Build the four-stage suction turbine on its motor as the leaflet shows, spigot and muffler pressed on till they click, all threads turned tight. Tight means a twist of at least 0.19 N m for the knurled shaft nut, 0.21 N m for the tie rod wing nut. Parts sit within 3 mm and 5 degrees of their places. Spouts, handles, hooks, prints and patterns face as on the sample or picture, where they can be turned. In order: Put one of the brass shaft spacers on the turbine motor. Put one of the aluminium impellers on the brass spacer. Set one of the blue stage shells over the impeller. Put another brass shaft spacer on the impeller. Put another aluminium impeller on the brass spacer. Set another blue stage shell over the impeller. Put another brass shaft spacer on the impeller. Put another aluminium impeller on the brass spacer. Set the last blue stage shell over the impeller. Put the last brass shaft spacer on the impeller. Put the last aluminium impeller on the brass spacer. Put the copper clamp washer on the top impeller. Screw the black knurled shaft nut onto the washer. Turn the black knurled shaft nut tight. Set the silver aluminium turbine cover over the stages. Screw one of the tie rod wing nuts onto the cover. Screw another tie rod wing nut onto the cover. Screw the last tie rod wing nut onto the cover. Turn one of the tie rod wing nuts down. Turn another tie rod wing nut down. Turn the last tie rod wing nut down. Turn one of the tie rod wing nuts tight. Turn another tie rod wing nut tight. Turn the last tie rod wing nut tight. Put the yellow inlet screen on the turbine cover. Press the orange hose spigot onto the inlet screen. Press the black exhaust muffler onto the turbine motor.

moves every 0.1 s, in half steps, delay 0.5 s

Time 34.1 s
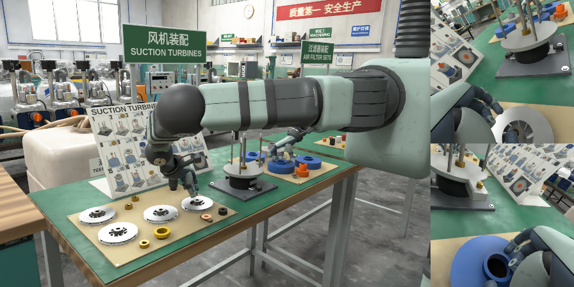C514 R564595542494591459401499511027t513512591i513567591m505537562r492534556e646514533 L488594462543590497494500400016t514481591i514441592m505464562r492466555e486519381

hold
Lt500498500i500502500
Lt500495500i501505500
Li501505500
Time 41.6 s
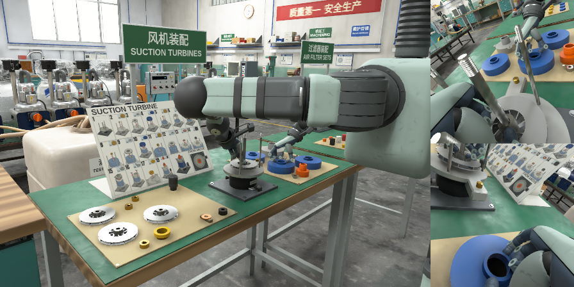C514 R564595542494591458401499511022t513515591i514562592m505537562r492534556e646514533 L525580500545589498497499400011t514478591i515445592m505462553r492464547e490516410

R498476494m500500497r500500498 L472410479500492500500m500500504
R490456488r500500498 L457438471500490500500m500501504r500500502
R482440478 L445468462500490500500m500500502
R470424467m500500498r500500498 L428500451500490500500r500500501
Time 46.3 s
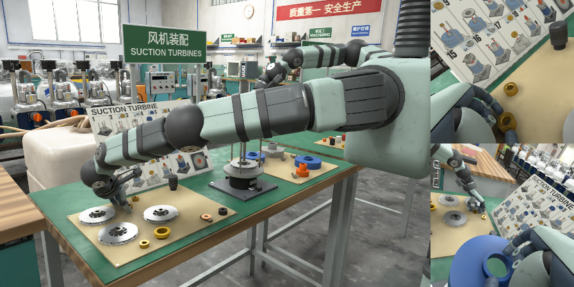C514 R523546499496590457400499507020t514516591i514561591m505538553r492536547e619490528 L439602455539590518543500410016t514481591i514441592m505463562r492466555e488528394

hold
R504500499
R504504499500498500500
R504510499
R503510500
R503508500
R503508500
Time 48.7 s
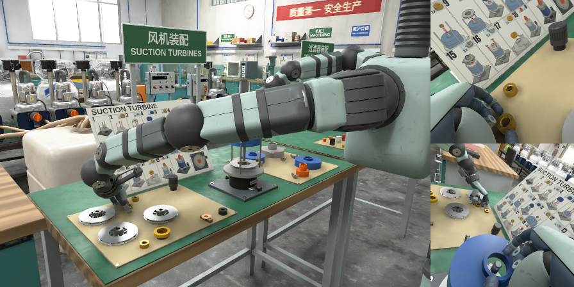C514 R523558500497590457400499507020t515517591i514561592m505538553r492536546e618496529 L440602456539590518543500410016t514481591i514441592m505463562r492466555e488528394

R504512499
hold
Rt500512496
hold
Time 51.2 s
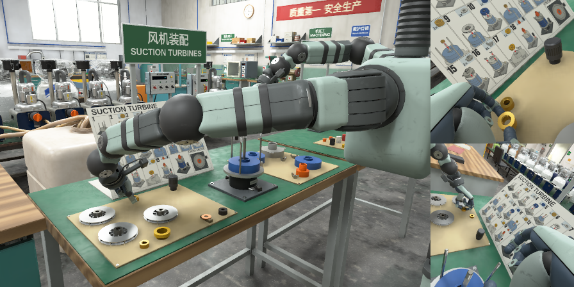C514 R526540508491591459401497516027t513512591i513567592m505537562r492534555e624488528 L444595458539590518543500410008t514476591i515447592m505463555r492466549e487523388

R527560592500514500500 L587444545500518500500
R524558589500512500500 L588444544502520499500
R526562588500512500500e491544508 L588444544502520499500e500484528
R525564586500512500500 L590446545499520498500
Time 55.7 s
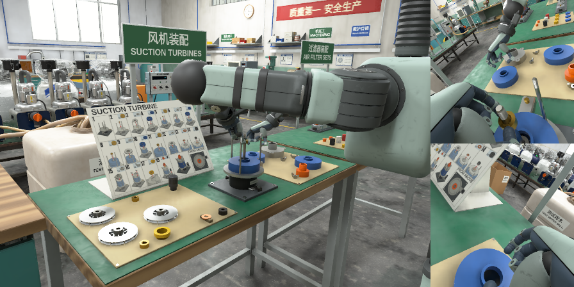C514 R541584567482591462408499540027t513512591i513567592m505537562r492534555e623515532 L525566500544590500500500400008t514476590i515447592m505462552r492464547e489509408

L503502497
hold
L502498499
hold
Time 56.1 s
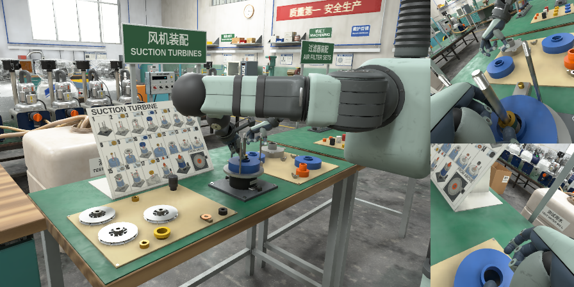C514 R541584567482591462408499540027t513512591i513567592m505537562r492534555e623515532 L525577500544590500500500400008t514476590i515447592m505462552r492464547e489515409

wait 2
R498506501 Lt502490496i502510495
R495518504 Lt501496498i501504498
R494536505 Lt500501500i500500501
R494544505 Li500499500
R497540503 L502490499t500501500
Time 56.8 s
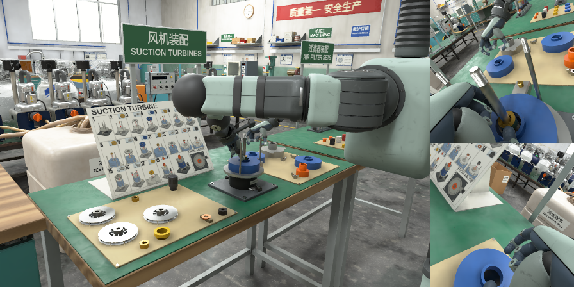C514 R541584567482591462408499540027t513512591i513567592m505537562r492534555e623515532 L525578500544590500500500400008t514476590i515447592m505462552r492464547e489515409

R500526500 L503478497t500501500i500499500
R503512497 L503454497t500503500i500498500
L502432496t499506500i499494500m500501502r500501502
L495410494t500504500i499495499m500501505r500501504
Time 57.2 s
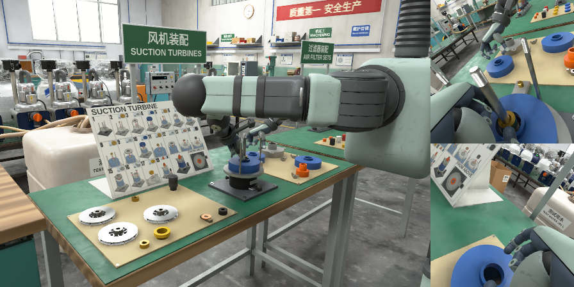C514 R540590568482590462408499540027t513512591i513567592m505537562r492534555e620518531 L525578500544590500500500400009t514476590i515447592m505462552r492464547e489515409

R502498496 L490400488t500501500m500501507r500501505
L478406477m500501506r500501505e499458477
L465420467m500500505r500501505
L449448454500498500500
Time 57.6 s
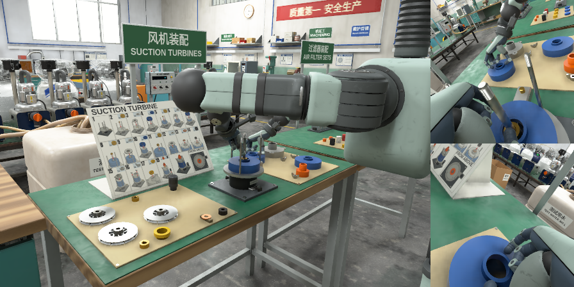C514 R539595569482590462408499540027t513512591i513567592m505537562r492534555e616523530 L525571500544590500500500400012t514479591i515445592m505462552r492464547e489512408

Rt499500500 L437474446
L429502437500498500500m500500501
L424522433
L424538433500498500500
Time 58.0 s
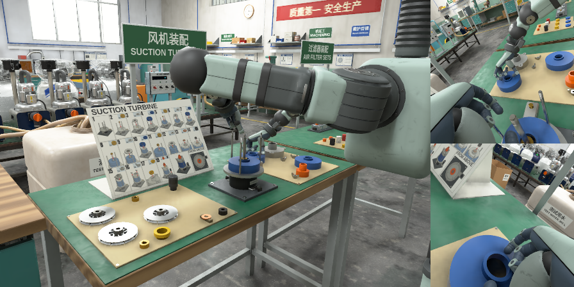C514 R539595569482590462408499540027t513512591i513567592m505537562r492534555e616523530 L522553497544590500500500400016t514481591i514441592m505464559r492466553e489502405

L426548436e496528454
L432556440498498501500e496530461
L435562440e497526466
L436564442500498503500e500526472
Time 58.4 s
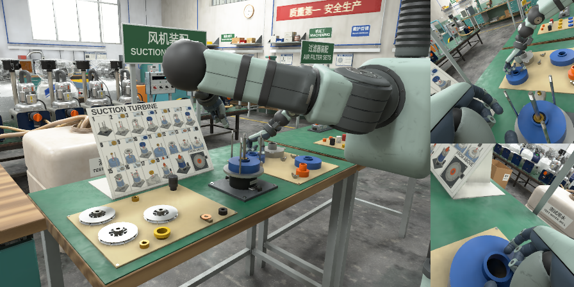C514 R539595569482591462408499540027t513512591i513567592m505537562r492534555e616523530 L508549486544590501502500400016t514481591i514441591m505464562r492466555e487499393

L436564444501498502500
L436564444
L436564444500498500500
L437564446
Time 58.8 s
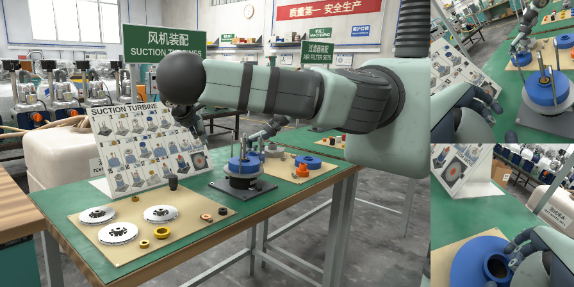C514 R539595569482591462408499540027t513512591i513567592m505537562r492534555e616523530 L493559473544590501503500400015t514481591i514441591m505464562r492466555e487504382

L440564446
Rt501500500 L446558451
L454548457500498503500
L467534470
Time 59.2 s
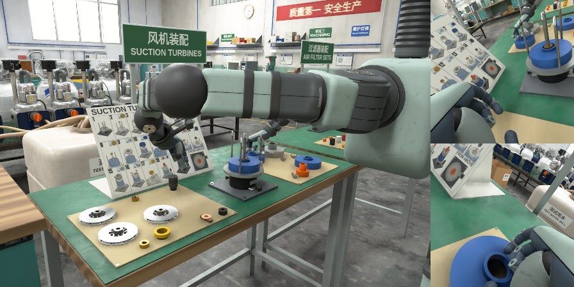C514 R539595569482591462408499540027t513512591i513567592m505537562r492534555e616523530 L479573461543590502504500400015t514481591i514441591m505464562r492466555e487509376

L482518481
L494508492
hold
hold
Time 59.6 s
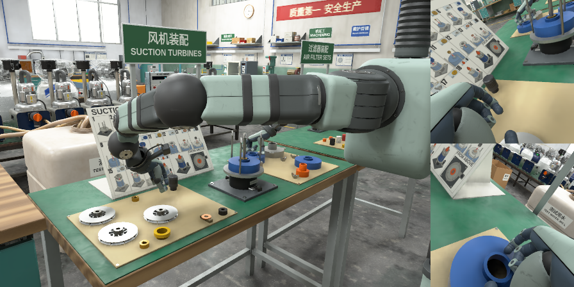C514 R539595569482591462408499540027t513512591i513567592m505537562r492534555e616523530 L467586451543590502505500400015t514481591i514441591m505464562r492466555e487514376

hold
hold
hold
L506496501
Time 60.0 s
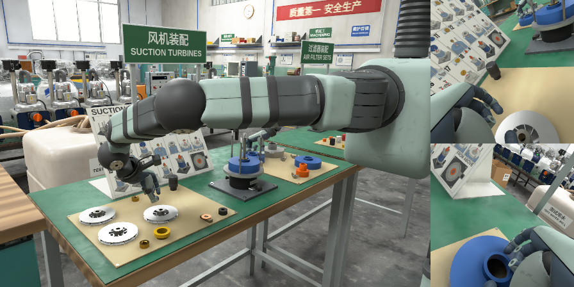C514 R539595569482591462408499540027t513512591i513567592m505537562r492534555e616523530 L462590447543590503505500400015t514481591i514441591m505464562r492466555e487516377

hold
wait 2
L505508496
L509520492500502500500
L512534490
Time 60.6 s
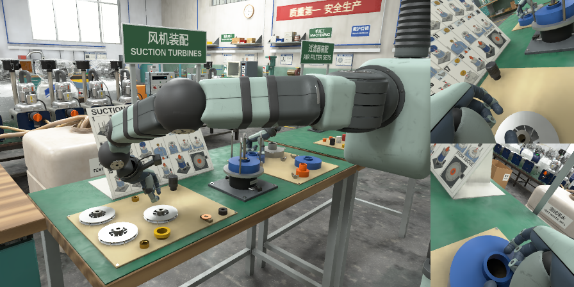C514 R539595569482591462408499540027t513512591i513567592m505537562r492534555e616523530 L463590448543590502505500400015t514481591i514441591m505464562r492466555e487515377

L511544491500504500500
L508540494
L505528496
L503512497
L503502500
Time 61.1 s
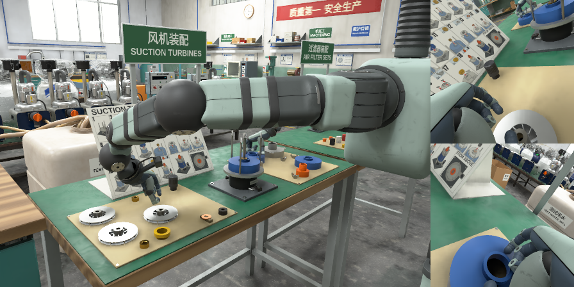C514 R539595569482591462408499540027t513512591i513567592m505537562r492534555e616523530 L463592447543590502505500400015t514481591i514441591m505464562r492466555e487516377

hold
hold
Lt500498500i500502500
Lt501495500i501505500
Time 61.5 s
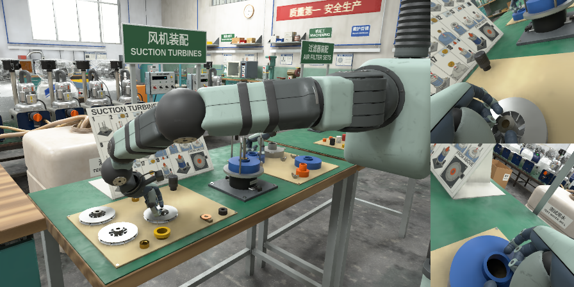C514 R539595569482591462408499540027t513512591i513567592m505537562r492534555e616523530 L465600446543590501503500400015t514481591i514441591m505464562r492466555e487520378

hold
Li500505500
Lt499500500i500501500
Lt500498499i501504498m500500499r500500499
Lt500493497i502508496m500500497r500500498
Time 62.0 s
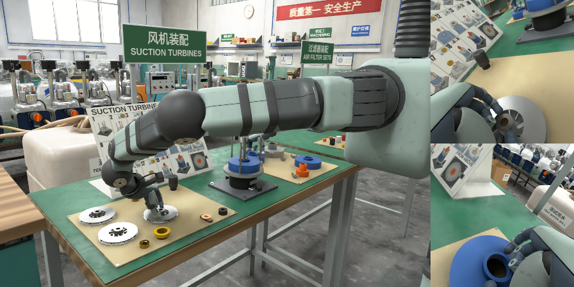C514 R539595569482591462408499540027t513512591i513567592m505537562r492534555e616523530 L465600446543590502503500400015t514480590i514442591m505464562r492466555e487520378

Lt501489495i502511494
L502498499t501494497i501507497m500500497r500500497
L502496499t500496498i500506498m500500497
L503488500r500500498
L506476501m500500497r500500498
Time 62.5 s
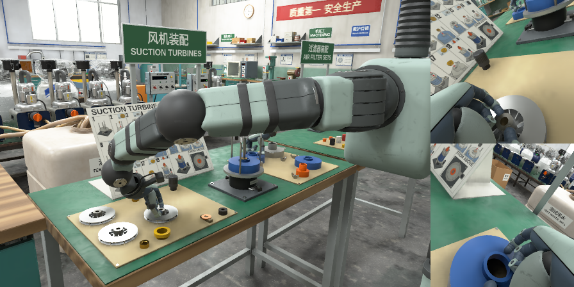C514 R539595569482591462408499540027t513512591i513567592m505537562r492534555e616523530 L465600446543590502503500400010t514477591i515445592m505464562r492466555e487520378

L515460511r500500498
L528448521e499486490
L543434537t500494498i501507497m500500498r500500498
L556428545t501493498i502508497r500499498
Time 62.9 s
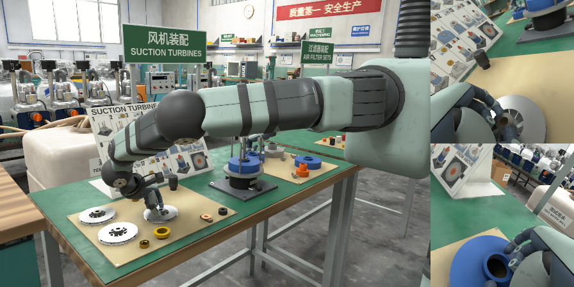C514 R539595569482591462408499540027t513512591i513567592m505537562r492534555e616523530 L465600446543590502503500400009t515476590i515446591m505464558r492466552e487520378

L562424553500502500500t501492497i502509496m500499498
L566424554t501490496i502510495
L566424557t501489495i501511494r500499499
L566426554499502498500t501488495
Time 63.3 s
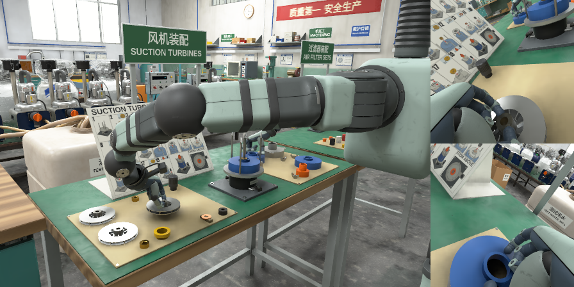C514 R539595569482591462408499540027t513512591i513567592m505537562r492534555e616523530 L467593448543590502503500400009t514476590i515446591m505464555r492466550e487517376

L566426554i502512494
L566428554r499499499
L567432559502502499500
L571438561e498482548
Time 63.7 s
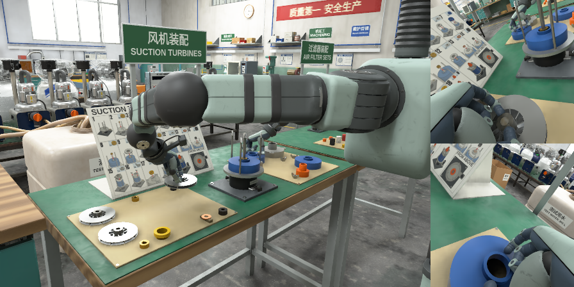C514 R539595569482591462408499540027t513512591i513567592m505537562r492534555e616523530 L479578458542591501503500400009t514476590i515446592m505463553r492465548e487512374

L574446564500502500500e499484555
L578458565e504484567
L580470568e507486575
L582482570
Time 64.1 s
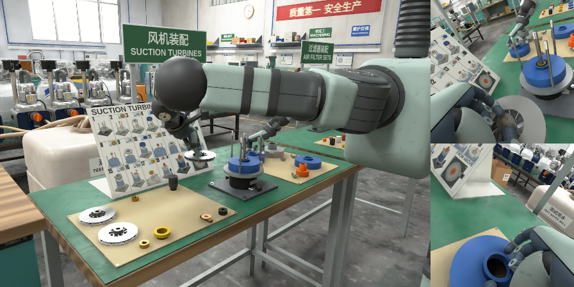C514 R539595569482591462408499540027t513512591i513567592m505537562r492534555e616523530 L492563470543590500502500400009t514476591i515446591m505463553r492464547e487506379

L575494562503502500500
L563500551
Rt499500500 L545502535
Ri500499500 L528502521
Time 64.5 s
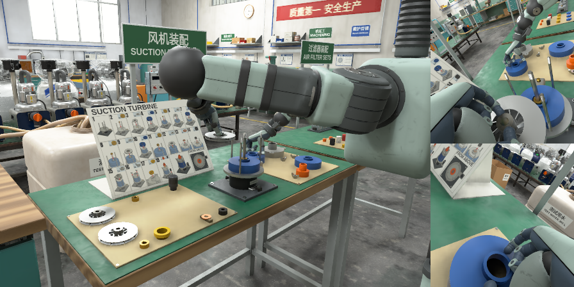C514 R539595569482591462408499540027t514512591i513567592m505537562r492534555e616523530 L507552483543590500501499400009t514476591i515447592m505463553r491464547e487502390

L512502508
hold
hold
hold
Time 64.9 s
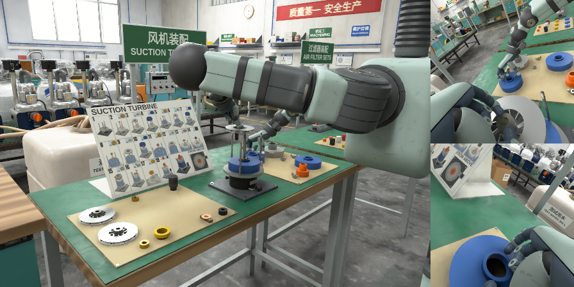C514 R539595569482590462408499540027t514512591i513567592m505537562r492534555e616523530 L522551497543590500500500400009t514476591i515447592m505463553r491464547e489500404

hold
hold
L499498496
hold
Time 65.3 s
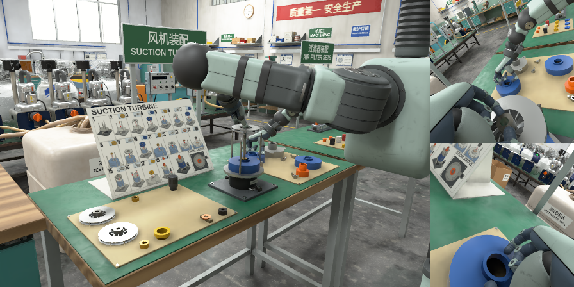C514 R539595569482591462408499540027t513512591i513566592m505537562r492534555e616523530 L526551500543590500500500400009t514476591i515447592m505463553r491464547e490500407

hold
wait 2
L502504499497498500500
L500508497499496498500
L500510497
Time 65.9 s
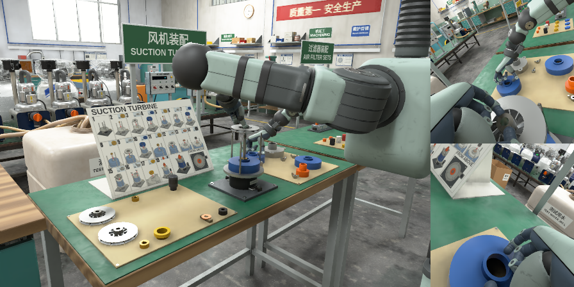C514 R539595569482591462408499540027t513512591i513566592m505537562r492534555e616523530 L525551500543590500500501400009t514476591i515447592m505463553r491464547e490500407

L500510497
L502510499
L503510497
hold
L500502497
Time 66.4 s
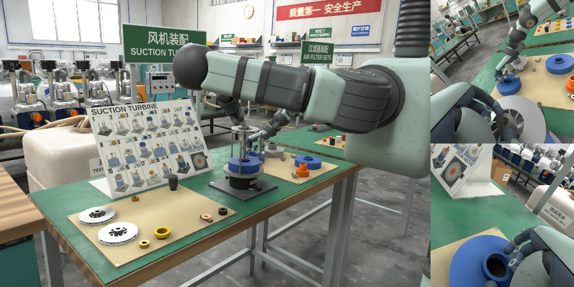C514 R539595569482590462408499540027t513512591i513566592m505537562r492534555e616523530 L525552500544590500501500400009t514476591i515447592m505463553r491464547e490500407

Rt500501500
hold
hold
L503506497
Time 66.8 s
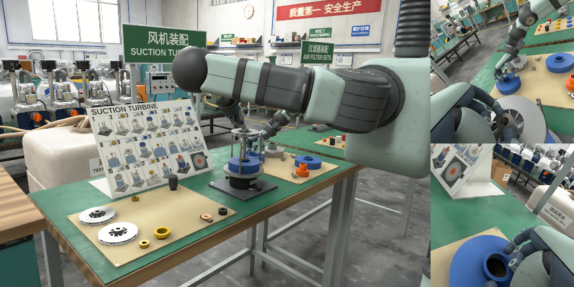C514 R539595569482591462408499540027t513512591i513566592m505537562r492534555e616523530 L526555500544590500501500400009t514476591i515447592m505463553r491464547e490502407

L502516496
L500536497
Rt500499500 L500558497e498538507
L502570499e496548508
L502568499
Ri500501500 L502554499
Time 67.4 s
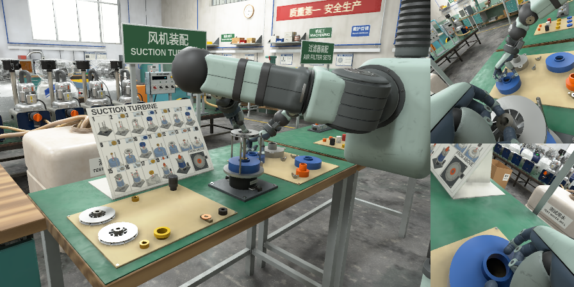C514 R539595569482591462408499540026t513512591i513566592m505537562r492534555e616523530 L525555500544590501501500400009t514476591i515447592m505463553r491464547e490502407

L502538496
L500518497t502490495i502510495
L500506497t501494497i501506497m500499499
Lt501495498i501505498
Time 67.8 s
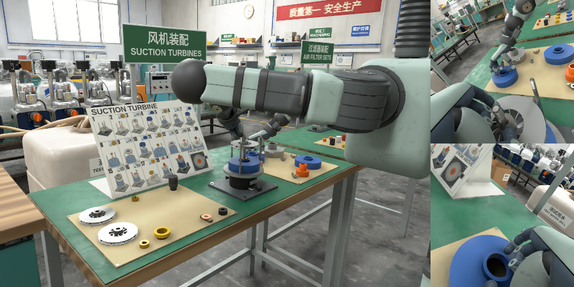C514 R539595569482591462408499540026t513512590i513566592m505537562r492534555e616523530 L526566499544590500501500400009t514476591i515446592m505463553r491464547e489509408

hold
Ri500499500
Rt500504500i500496500 Lt500498499i500502499
Rt501505500i501495500 Lt500501500i499500500
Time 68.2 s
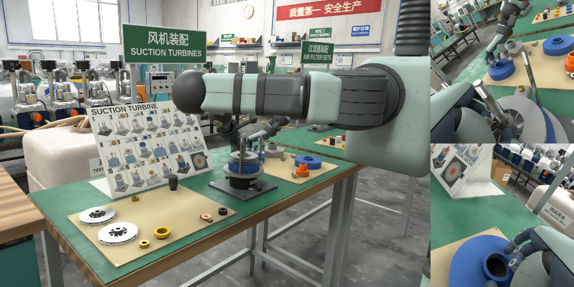C514 R539595569482591462408499540027t513512591i513567592m505537562r492534555e616523530 L526575499544590500501500400009t514476591i515447592m505463553r491464547e489513408

Ri501495500 Li500499500
Ri501495500 Lt500501500
Rt500498500i500499499 L502492499t500501500i500499500
Rt499502499i500495498m500500499r500500499 L502482499t500502500i500498500
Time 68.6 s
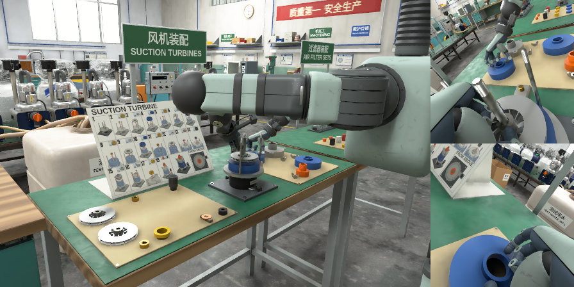C514 R539595569482591462408499540027t513512591i513567592m505537562r492534555e616523530 L526575499544590501501500400010t515476591i515446592m505462552r491464547e489513408

Rt500507498i501492497m500500497r500500497 L502462499500498500500t499505500i499496500
Rt500511498i501490497 L500438497t499503500m500501503r500501502
Rm500500497 L498418494500494500500m500502506r501502505
Rt501512497i502488496m500500497r500500498 L491406492500490500500t500499500m500502506r501502506
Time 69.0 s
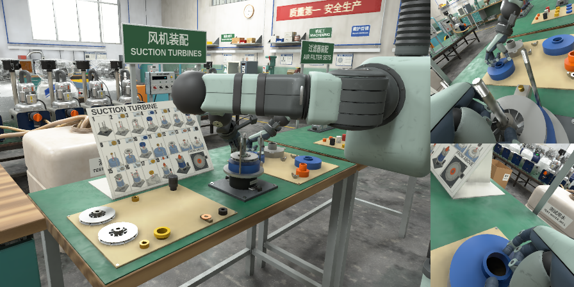C514 R539595569482591462408499540021t514515591i514562592m505537562r492534555e616523530 L526575499544590501501500400012t515478591i515445592m505462552r491464547e489513408

R502490496t501513497r500500498 L477416485500486500500m500501506r501502505e500466482
R502480496m500500497r500500498 L462438479498484501500m500500505r500500504
R498464486t501513496i502487496r500500498 L446470472500482500500r500500503
R494448471502498499500m500500498r500500498 L432498465500478500500
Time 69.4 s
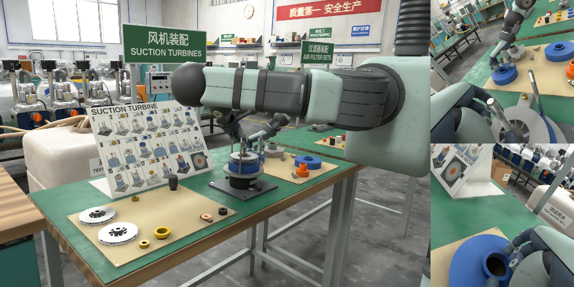C514 R539595569482590462408499540020t513516590i514560591m505537560r492534553e616523530 L525566500544590501503500400017t514482591i514441592m505462554r491464547e489509408

R490430451502496499500t502513495i502487495m500500498r500500498 L421526459500474500500
R488420435499492498500 L415542457500468500500
R485414426500490500500m500500498r500501498 L415552457500466500500
R484416425500486500500 L416554458500464500500
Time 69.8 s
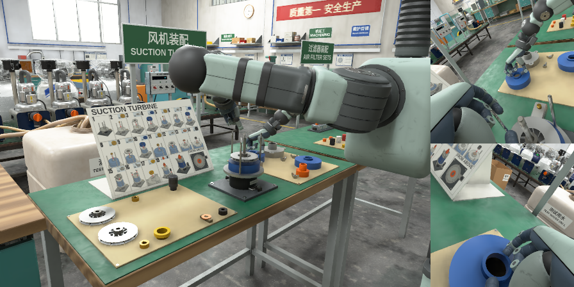C514 R539592569482590461408499540019t513516591i514560591m505537556r492534551e617522530 L519551497543590505513499401015t514481591i514441592m505464561r492466554e489501403

R483416423500484500500e510458497 L416554458501462502500e498534457
R484416422500482500500 L417554457500462503500e499534462
R483418420500482500500 L419554458500462500500
R482422416499482498500 L417552460500464500500
